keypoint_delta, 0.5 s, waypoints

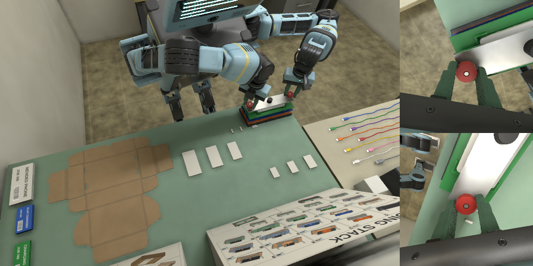R 211 766 617, 0 100 0, 84 0 -54, 29. L 395 767 675, 0 100 0, -96 0 27, 29. Base. Camera 867, 0 85 52, 100 0 0

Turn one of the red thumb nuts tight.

R500502498486500510512500492 L500500500487500504516499495 B500500500
